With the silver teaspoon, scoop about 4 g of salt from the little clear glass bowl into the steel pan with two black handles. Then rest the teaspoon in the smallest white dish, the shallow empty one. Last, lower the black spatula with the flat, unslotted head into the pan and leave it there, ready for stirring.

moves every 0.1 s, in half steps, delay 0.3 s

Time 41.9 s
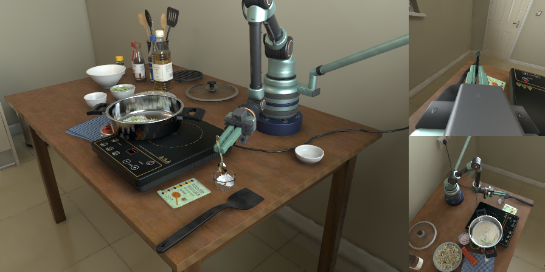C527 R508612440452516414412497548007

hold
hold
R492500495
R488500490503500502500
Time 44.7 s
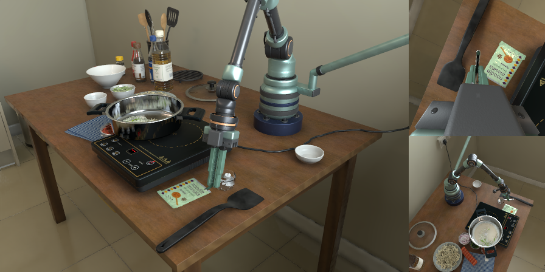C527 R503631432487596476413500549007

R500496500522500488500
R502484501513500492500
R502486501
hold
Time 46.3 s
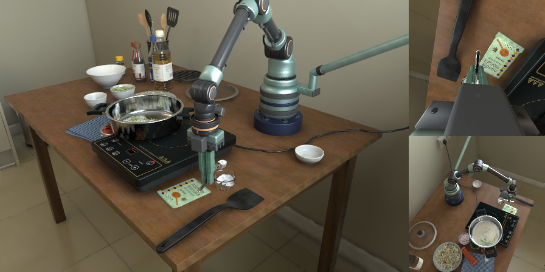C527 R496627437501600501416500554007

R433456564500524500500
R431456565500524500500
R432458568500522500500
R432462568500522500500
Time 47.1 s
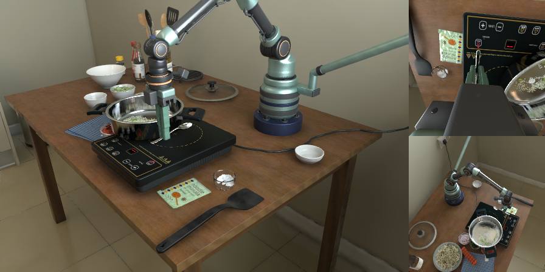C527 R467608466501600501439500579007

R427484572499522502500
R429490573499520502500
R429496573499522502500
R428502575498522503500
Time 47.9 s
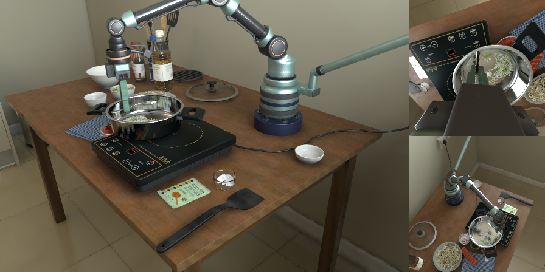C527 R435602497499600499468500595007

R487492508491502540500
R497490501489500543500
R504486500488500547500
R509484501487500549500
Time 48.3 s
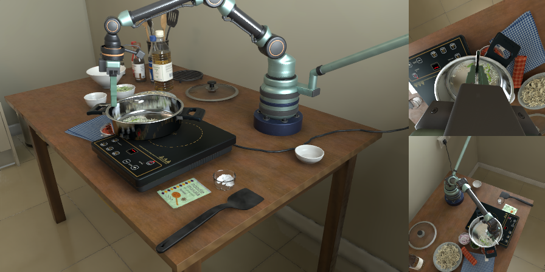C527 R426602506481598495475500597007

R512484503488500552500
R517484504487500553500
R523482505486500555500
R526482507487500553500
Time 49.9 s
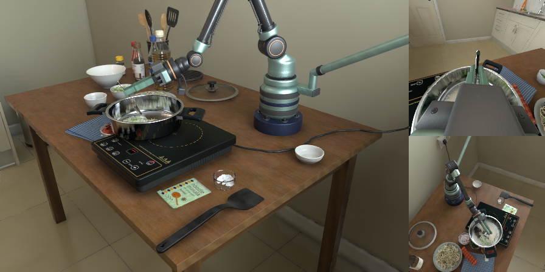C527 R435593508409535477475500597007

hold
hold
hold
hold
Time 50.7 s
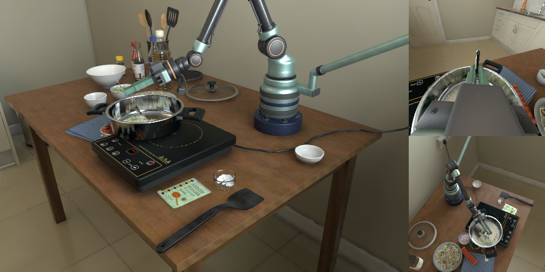C527 R435593508409535477475500597007

R547460428500482504500
R558456411500476507500
R568460399500472507500
R575476391499470509500
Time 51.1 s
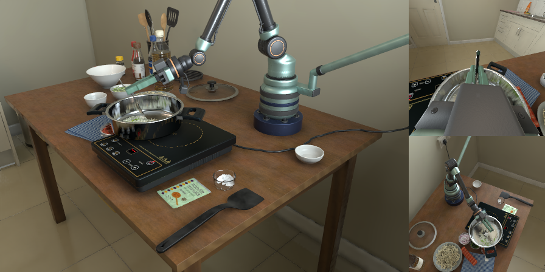C527 R441588500411534470468499595007

R576496390499468509500
R578520391496468509500
R580538395495470508500
R582550403493470507500
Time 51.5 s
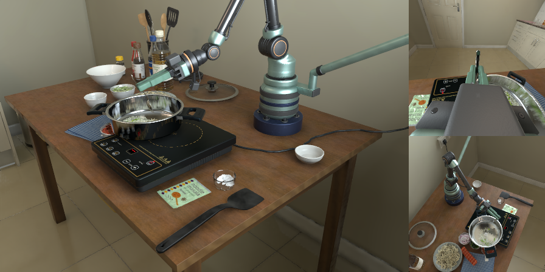C527 R455582479417528452450497586007

R585556412493472507500
R592562421492472505500
R599560428493472503500
R609554439494472501500
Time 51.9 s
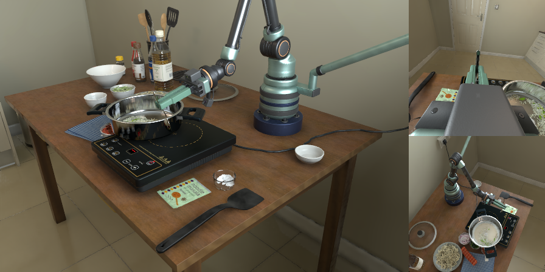C527 R472590459427521434432496574007

R611548450493472500500
R599544464496476500500
R576540478500482500500
R546546484502488504500
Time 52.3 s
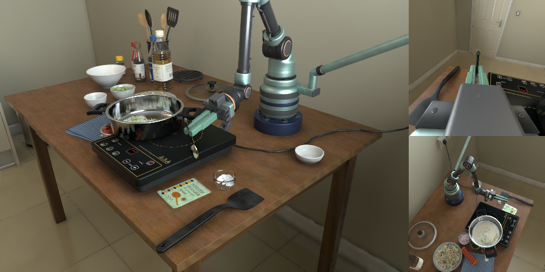C527 R494602445442516420419498559007

R519550489503494507500
R504540493504498505500
R501526498
R500512500
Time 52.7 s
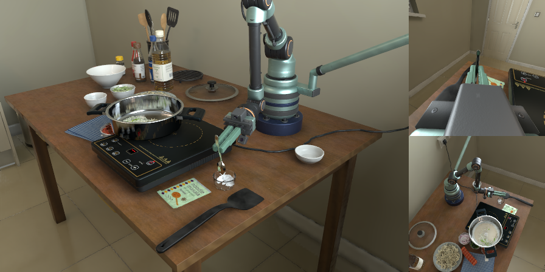C527 R507612441452515414413497548007

R500502500500500500500
R500500500
hold
hold
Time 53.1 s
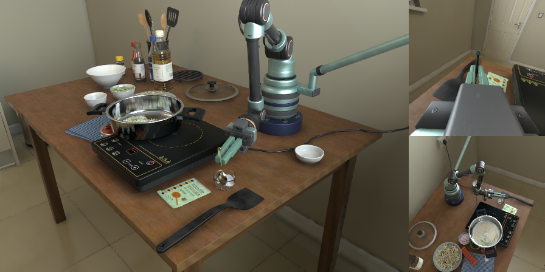C527 R507617440452515414412495548007

hold
hold
R495500492502500504500
R493500486506498509500
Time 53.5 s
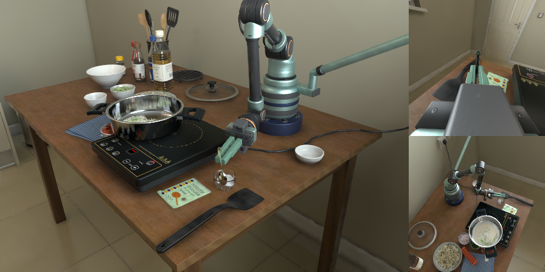C527 R507617440452515414412495548007

R499502487512496518500
R509506494519492526500
R514508500522490529500
R517510506522492521500
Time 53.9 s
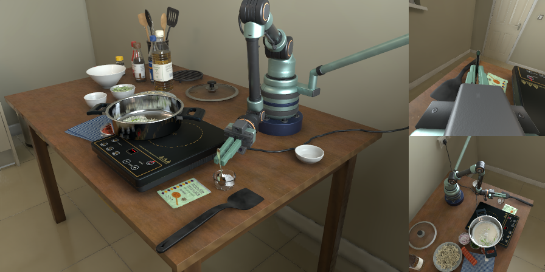C527 R507617438452516414412489547007

R511506512516496501500
R504502517509504479500
R495500516499512461500
R486500510494518453500
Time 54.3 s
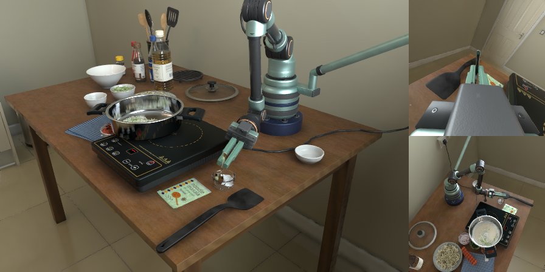C527 R509618439454521413413467538007

R486504500504516460500
R486510489516508472500
R486514484523504479500
R489516483526502481500
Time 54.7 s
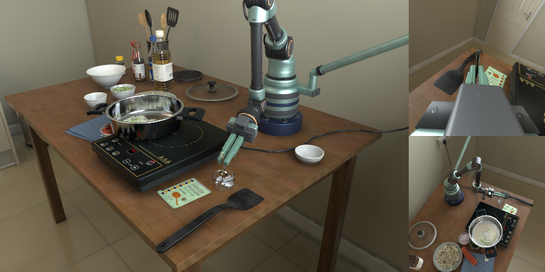C527 R508619441454535418412492546007

R491516485528500482500
R493516486530500484500
R493518486530500484500
R493520488530500484500
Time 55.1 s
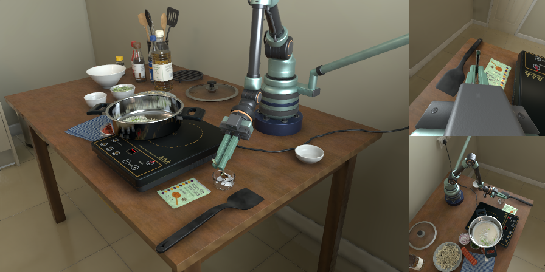C527 R505622438459556428412498548007

R495522490531500482500
R494520491531500482500
R494518494531502482500
R495516497532504480500
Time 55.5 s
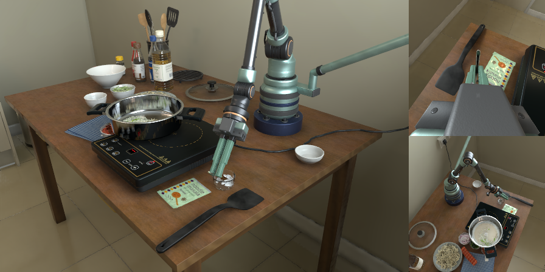C527 R504626435467575442412498547007

R495514497532504480500
R496514495532502480500
R496514495531502482500
R498514496531502482500
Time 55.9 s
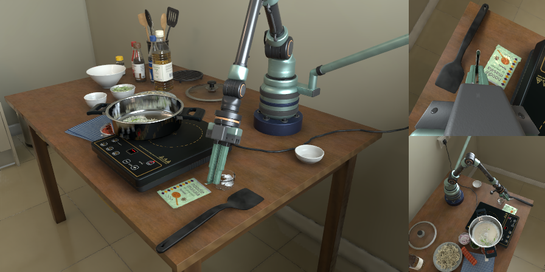C527 R502629433479590463413500548007

R498512499531500482500
R500508500530500484500
R500496500522500488500
R502484501513500492500
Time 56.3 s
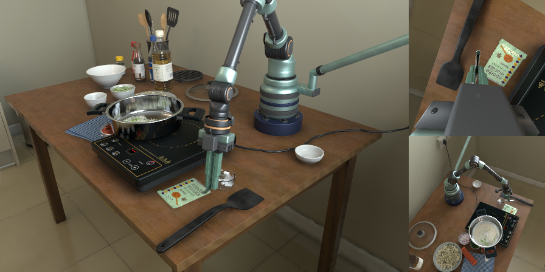C527 R502632432492599486413500550007

hold
R500496500503500499500
hold
hold
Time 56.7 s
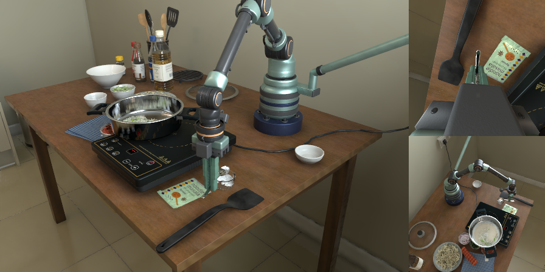C527 R502631432500600500413500550007

hold
hold
hold
R492492509500502500500
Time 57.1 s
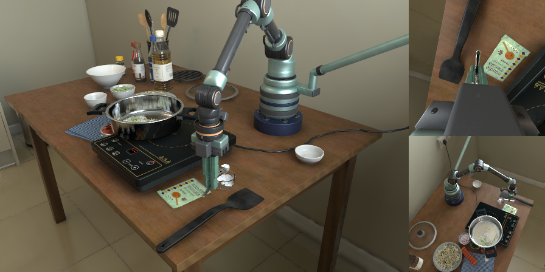C527 R502631432501600501413500550007

R480484520500506500500
R464476534500512500500
R451468547500516500500
R441460557500518500500
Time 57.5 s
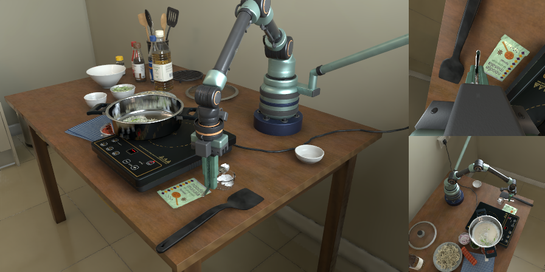C527 R500629434500600501414500551007

R435456563500520500500
R434456565500522500500
R434456565500522500500
R431456565500522500500
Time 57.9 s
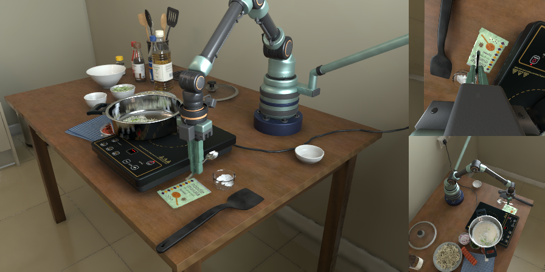C527 R489622444500600500421500561007

R431458565500522500500
R430460567499524502500
R432464568499524502500
R431468570499522502500
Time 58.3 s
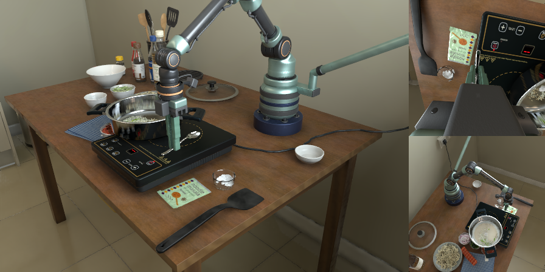C527 R474612459500600500432500573007

R428472570499522502500
R428480570500522500500
R430486571500522500500
R428490575499522502500
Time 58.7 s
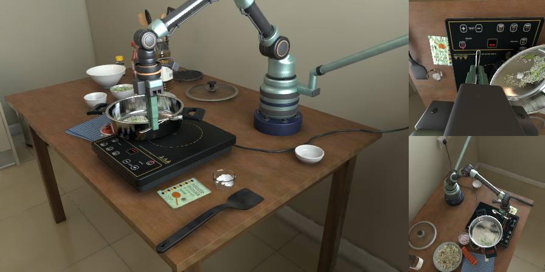C527 R458605474499600499446500584007

R428496575498522503500
R429502573499520502500
R429504573500518504500
R438504562497516512500
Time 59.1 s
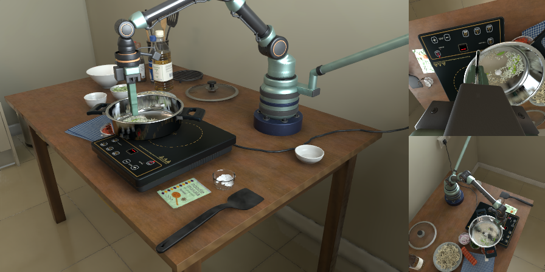C527 R442602489498600499461500592007

R451502547494512520500
R472496525492506531500
R487490508490502541500
R499488502488500547500
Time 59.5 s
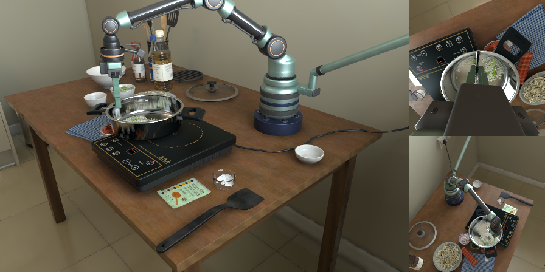C527 R428602504492600498474500596007

R506486502487500549500
R511484502488500552500
R515484503488500552500
R519482503487500553500
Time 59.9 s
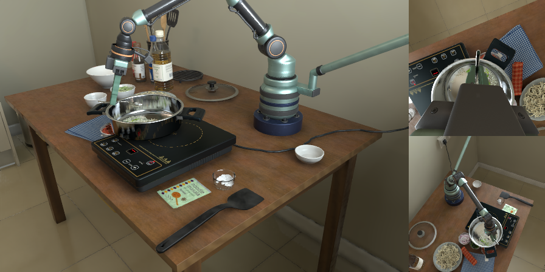C527 R426600506461592490475500597007

R521482504487500553500
R524484506487500553500
R524484506488500547500
R521486504491500540500
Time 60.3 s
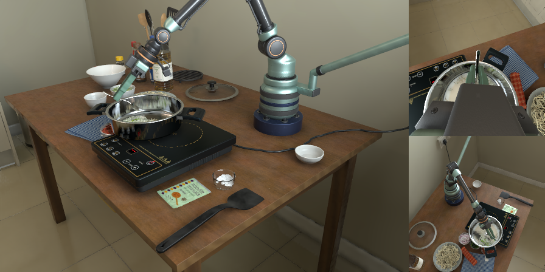C527 R429597507428567482475500597007

R515490503494500527500
R508494503497500515500
R503496502498500506500
hold
